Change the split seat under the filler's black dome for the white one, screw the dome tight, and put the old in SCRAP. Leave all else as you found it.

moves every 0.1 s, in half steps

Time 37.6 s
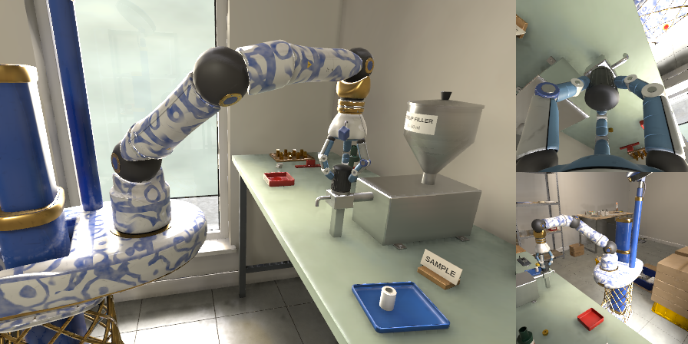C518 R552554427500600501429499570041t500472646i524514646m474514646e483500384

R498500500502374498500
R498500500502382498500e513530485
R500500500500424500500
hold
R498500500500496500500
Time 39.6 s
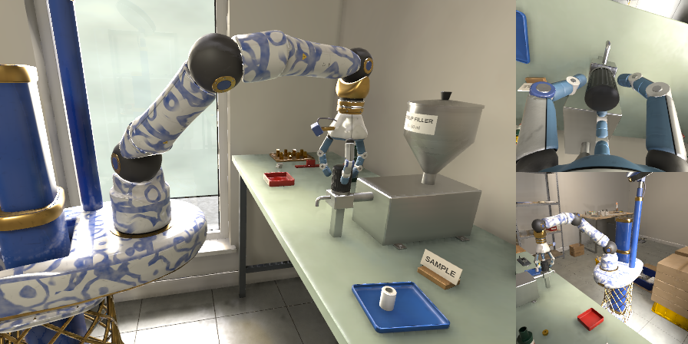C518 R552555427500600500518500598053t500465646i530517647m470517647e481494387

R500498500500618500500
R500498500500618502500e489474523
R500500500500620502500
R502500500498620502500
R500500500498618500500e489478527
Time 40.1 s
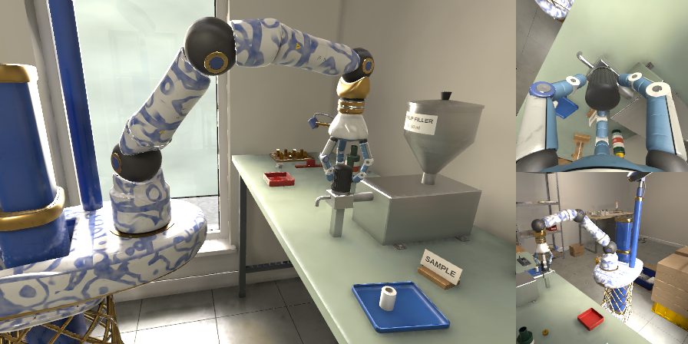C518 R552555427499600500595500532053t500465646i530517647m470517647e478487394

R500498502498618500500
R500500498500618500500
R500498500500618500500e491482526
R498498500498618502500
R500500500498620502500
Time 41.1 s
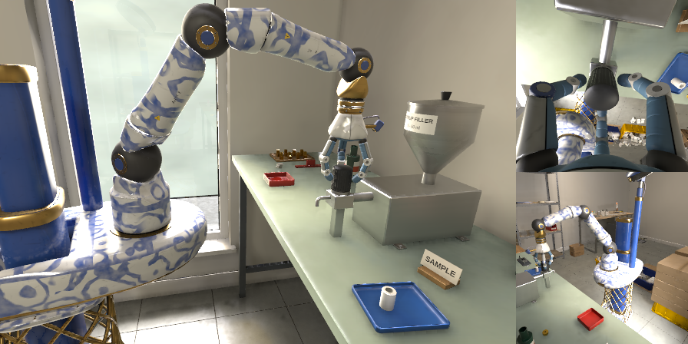C518 R552554427500600501477501403053t500465646i530517647m470517647e474479408

R500500500498572500500
R500500500500528500500
hold
hold
R500500500500496500500t500502500i498498500m503499500
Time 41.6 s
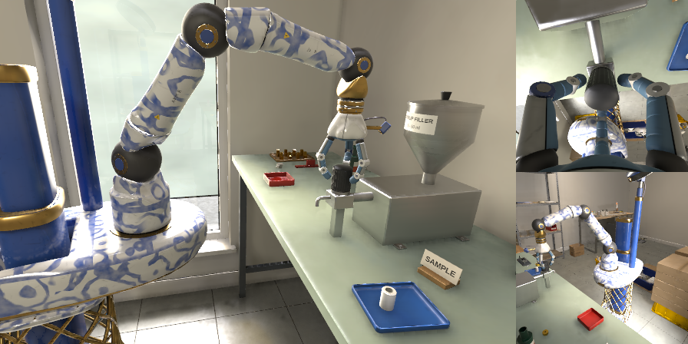C518 R552554427500600500456500410053t500465646i530517647m470517647e473479409

R500500500500494500500t500504500i496497500m505498500
R500500500500492500500t500504500m504497500
R500500500500492500500t500504500i495498500m504497500
R500500500500486500500t500502500i495498500m504497500
R500498500500474500500t500500501i499500500m501500500
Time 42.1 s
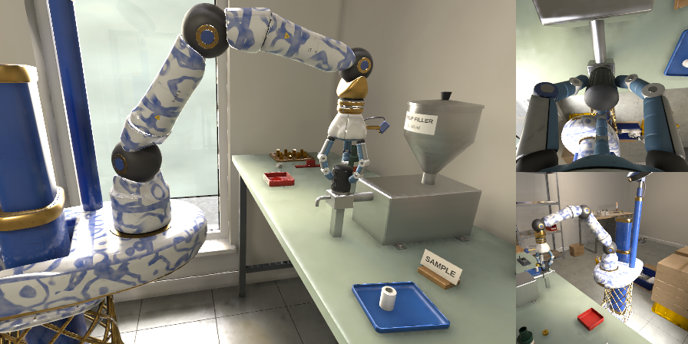C518 R552555427500600500465500406044t500469647i525515647m474514647e474479409

R500498500500438500500t500505498i494496497m507497497
R500500500502400500500t500510496i488491494m513494494
R500500500502380500500t500514495i483489492m518491492e504510472
R500498500502376498500t500512496m517491493
R500498500502374498500
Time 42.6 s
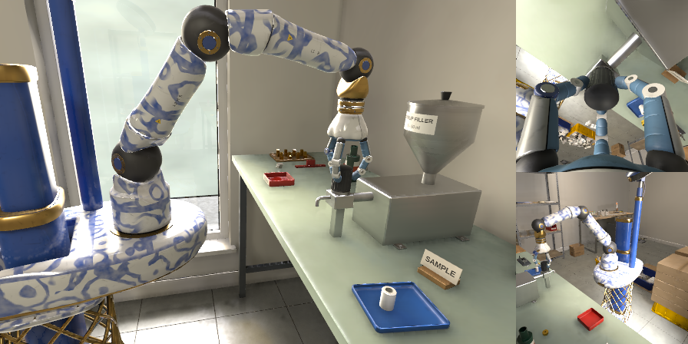C518 R552555427500600500544500410041t500471646i524515646m476513646e474481404

R500498500502374498500m516492494e508516470
R500498500500376500500
R498498500500376500500e510520469
R498498500502376500500
R498498500502374500500
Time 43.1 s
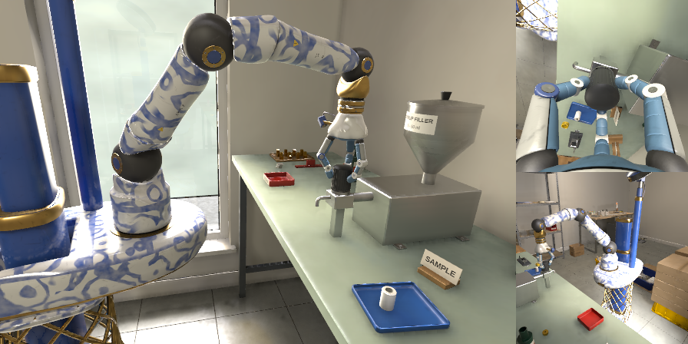C518 R552554427500600500599500512041t500471646i524516646m476513646e477485397

R498500500502376498500e512524469
R498500500502376500500
R498498500502374500500
R498500500502374500500e515528472
R498500500502376500500
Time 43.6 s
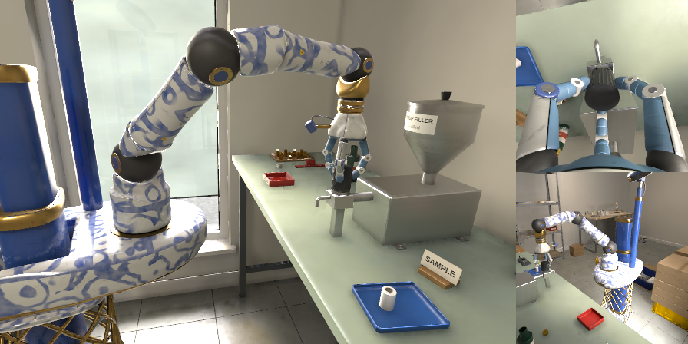C518 R552554427500600501532499595041t500471646i524516646m475513646e479492389

R498500498502376500500e515532472
R498500498500376498500
R498500498502376500500e516534478
R498500500502376500500
R500500498502374500500e517536482
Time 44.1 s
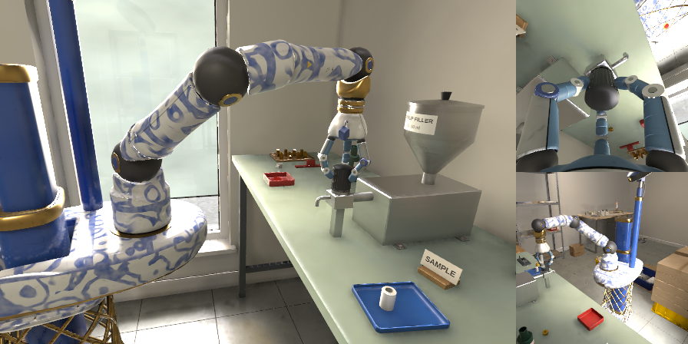C518 R552554427500600501429500570041t500471646i523516646m475513646e483500383

R498500498500374498500i485488493m517492492
R500500498500384500500
R500500498500426500500e510520492
R500500498500470500500
hold
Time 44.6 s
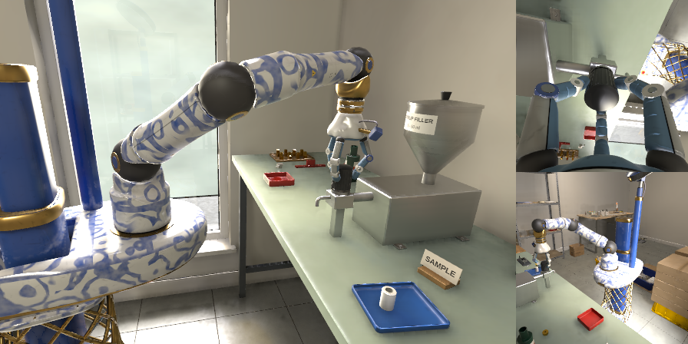C518 R552554427500600500400500510041t500471646i523515646m475513646e486506381

Ri486489493m518493493
Rt500509497i489491495m513495495
R500500498500504502500t500503499i496497499m505498499
R500500498500508502500t500499500i501500500m499500500
R500500500500510500500t500499500i501501500m499500500
R500500500500514500500t500498500i502501500m499501500
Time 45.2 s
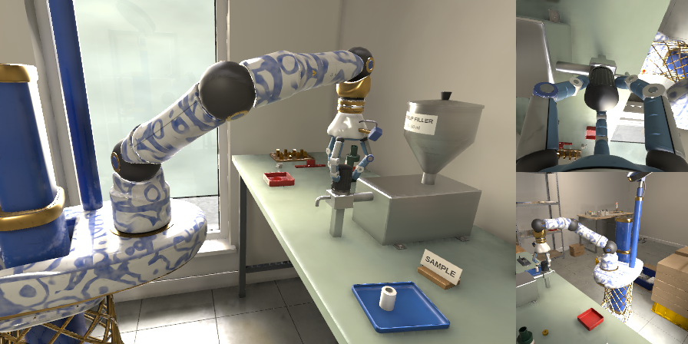C518 R552554427500600500401500513044t500469646i525516647m473514647e486505381

R500500500500538500500t500498500i502501500m498501500
R500498502500568500500t500497500i503502500m497501500
R500498502498596500500e490478512
R500498502498612502500t500499500i502501500m498501500
R500500500498618502500t500499500i502500500m499502500
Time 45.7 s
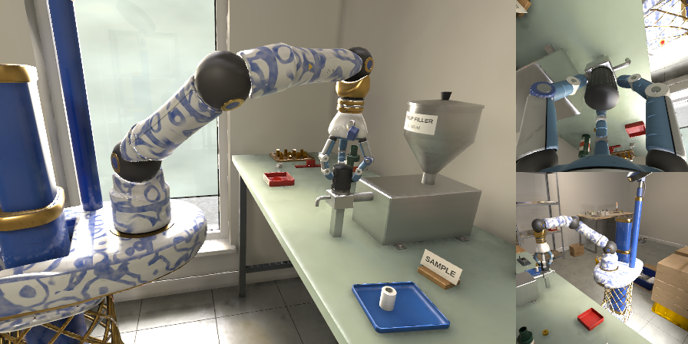C518 R552554427500600500429500571051t500466646i528518647m471515647e484501383

R500498500498620500500e485470517
R500498500500620500500i502500500
R500498500500620500500i501500500
R500498500500620502500e488472521
R500500500498620502500
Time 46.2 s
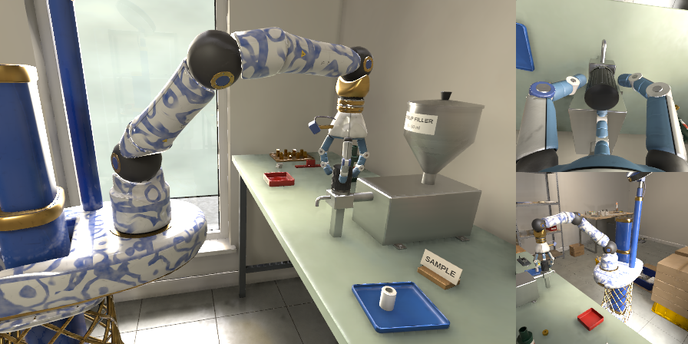C518 R552554427500600500529500596053t500465646i530518647m470517647e480492389

R502500500498620502500e491478524
R500498500498620500500
R500498500500620500500
R500500500500620500500e489478525
R500500500500620502500
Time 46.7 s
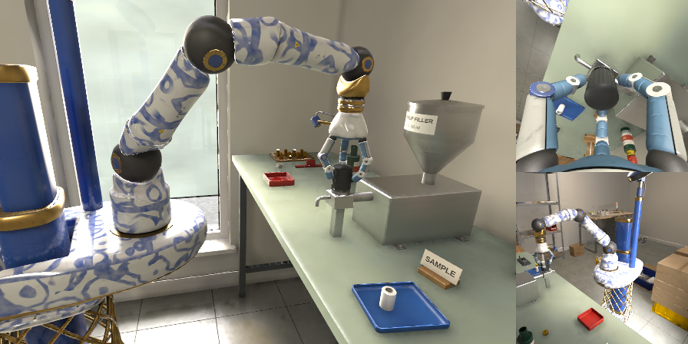C518 R552554427500600500598500520053t500465646i530518647m470517647e477486396

R500500498498620502500
R500498500498620500500e491482526
R500498502498620500500
R500500500500620500500
R500500500500620500500
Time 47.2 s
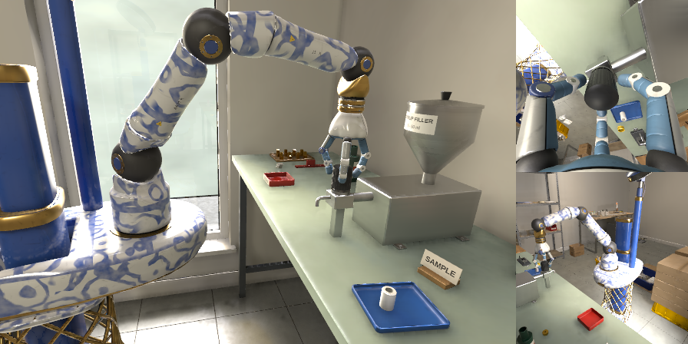C518 R552554427500600501563500423053t500465646i530518647m470517647e475482403

R500500500498620502500e495490524
R500500500498612502500
R500498500498572500500
hold
R500500500500504500500
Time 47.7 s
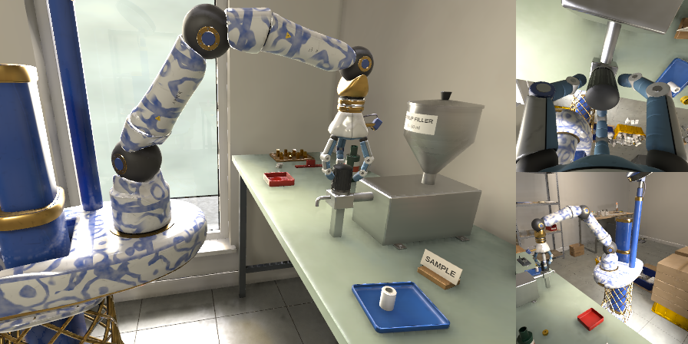C518 R552554427500600500493500400053t500465646i530518647m470517647e474480408

hold
Rt500502500i498498500m503499500
R498500500500496500500t500504500i496497500m505497500
R500500500500494500500i496497500
R500498500500492500500t500504500i496497500m505497500
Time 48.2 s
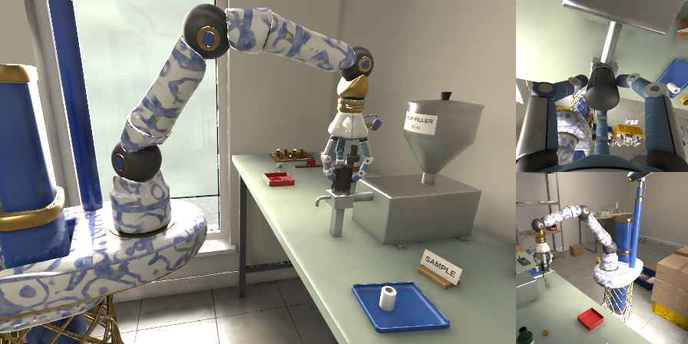C518 R552554427500600500495500400046t500469646i527516647m473515647e474480408

R500498500500492500500t500504501i496497500m501500500
R500500500500488500500t500504501i499500500
R500500500500476500500t500501500i497498499m505498499
R500500500502440500500t500506497i490494496m512494496e502506481
R500500500502406498500t500510495i485490493m518490493
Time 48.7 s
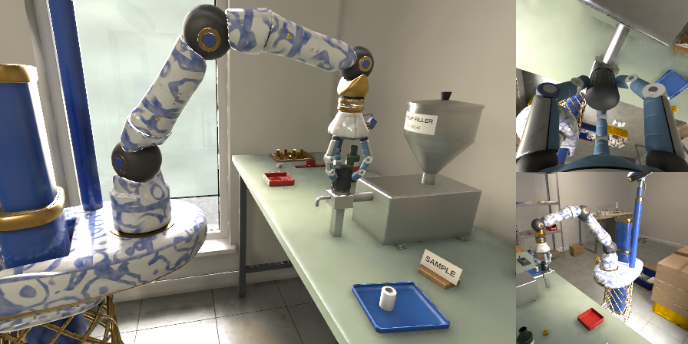C518 R552554427500600500519500402043t500471647i525515647m474514647e474480406

R500500500502390498500t500512495i483489493m519490492
R500500500500386498500m519491492e506516472
R500498500500384500500i484490493
R500498500502384500500
R500498500502386500500
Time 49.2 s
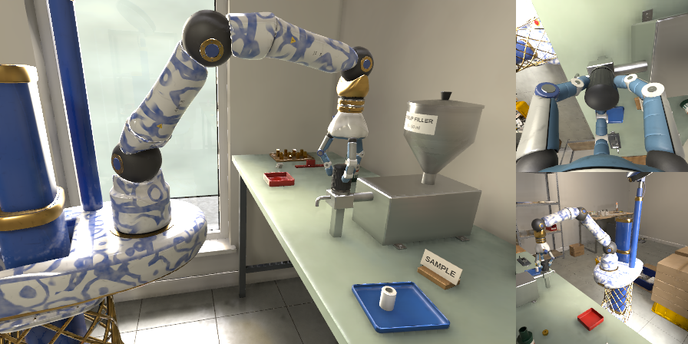C518 R552554427500600500593500464041t500472646i525514646m475513647e476484400

R500500500502386500500e510520469
R500500500502386500500
R500498500502384500500
R500500500502384498500e511522473
R500500500502384498500
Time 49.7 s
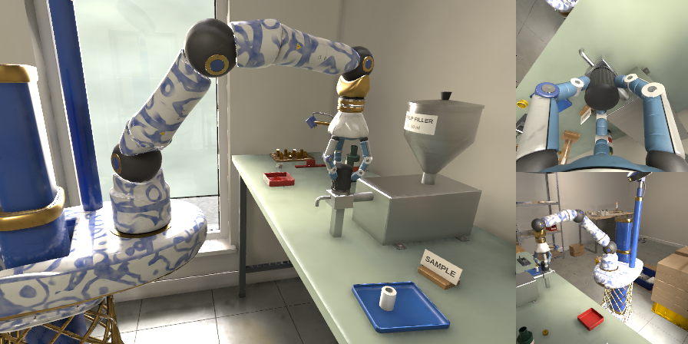C518 R552554427500600500579500562041t500472646i525514646m475513647e478489393

R500498500502386500500e515528472
R500500502500386500500
R500500500502386500500e513530477
R498500500502386498500
R500500500502384500500e514530479
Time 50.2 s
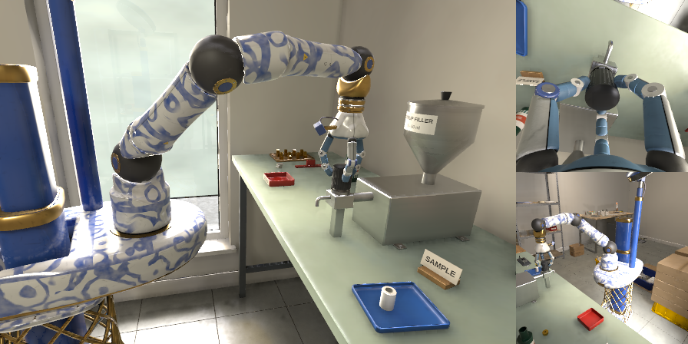C518 R552554427500600501498499600041t500472646i525514646m475513647e481496386

R500500500500384500500
R500500500502386500500e515532483
R498500500502386498500i482492493m518492493
R500496500502386498500
R500492500500392500500e515526493
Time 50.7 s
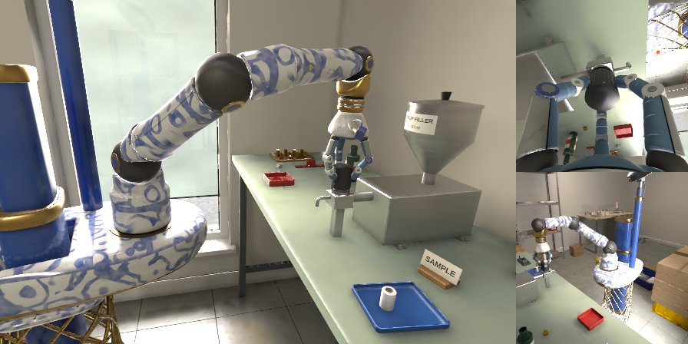C518 R552553427500600501409500540041t500472646i525514647m475514647e485503382

R500494500500430500500
hold
R498498500500496500500
hold
R500500502
R500496502
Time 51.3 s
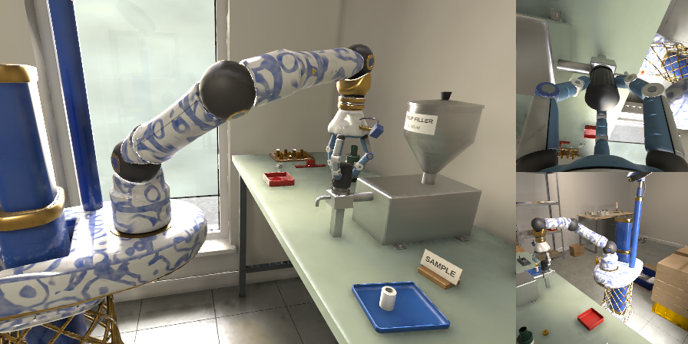C518 R552553427500600500401500510041t500472646i525514646m475514647e486505382

R500476500
R498450500
R494432511500498500500
R487432525500496500500e489458533
R472460553500492500500
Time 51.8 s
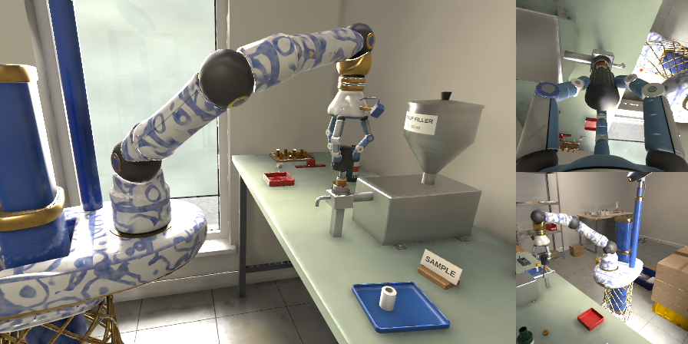C518 R551541430500600500400500509041t500472646i525514647m475514647e485499386

R457494577500490500500
R455528585500488500500
R456550579500486500500
R460566572500484500500
R465578565502482500500e521522502
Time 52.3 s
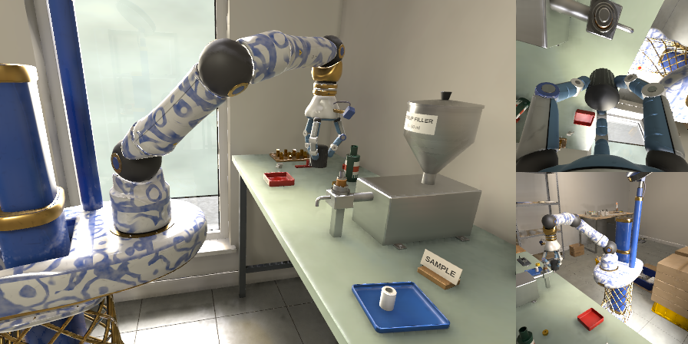C518 R540548449500600499400500498041t500472646i525514647m475514647e485496390

R471586555502482500500e525530501
R477592544502484500500e527534500
R481598535500486500500e527536500
R485600526500488500500
R491594516502488500500
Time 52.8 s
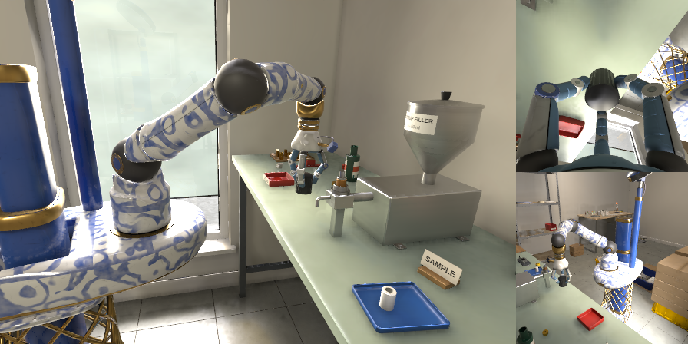C518 R534573460500600499401500484041t500472646i525514646m475514647e492505391

R493582508502492500500
R497560503
R500540502500498500500
R500522500
R500510498
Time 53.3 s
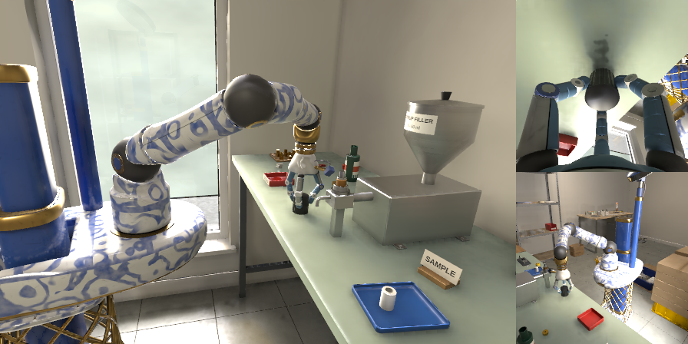C518 R533588462500600500402500479041t500472646i525514647m475514647e495510391

R500502498
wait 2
Rt500506498i491496497m509496497
R500498500t500500501i499500500m501500500
Rt500499500i501500500m499500500
R500494500t500498500i501501500m499501500
R500472500t500498500i501501500m499501500e495496497
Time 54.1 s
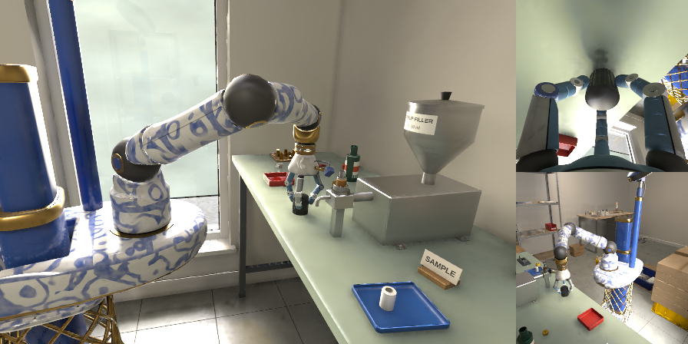C518 R533587461500600500402500479045t500470646i527515647m473515647e495510391

R502446498500502500500t500497500i502501500m498501500e489484496
R509420484500506500500t500495500i504503500m495503500e480472494
R516406470500512500500t500496500m496503499e474464491
R526404451500516502500
R534412438500520502500t500499500
